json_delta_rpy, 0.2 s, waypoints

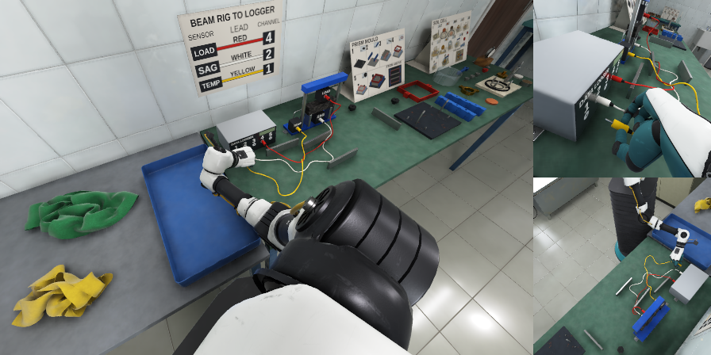R 471 -521 36, 31 -27 -91, -42 -90 13, 1, tips 18 36 106, 18 58 107, 6 46 63, -10 43 55, -22 42 50. Base. Head -55 51. Camera 37 -67 703, 36 -51 -78, -82 -57 0

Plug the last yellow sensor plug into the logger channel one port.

{"arm": {"position": {"x": 12.2, "y": -4.9, "z": -5.2}, "rotation": {"roll": 3.1, "pitch": 6.6, "yaw": -1.1}, "grip": 0.00, "thumb": {"thumb_x": 0.9, "thumb_y": 7.0, "thumb_z": -3.9}, "index": {"index_x": 1.5, "index_y": -7.0, "index_z": -4.5}, "middle": {"middle_x": 0.0, "middle_y": 0.0, "middle_z": -0.5}, "ring": {"ring_x": -0.1, "ring_y": 0.2, "ring_z": -0.4}, "little": {"little_x": 0.5, "little_y": -0.4, "little_z": 0.4}}, "base": {"forward": -0.1, "left": 0.1, "turn_left": 0.0}, "head": {"pan": 0.1, "tilt": 0.0}}
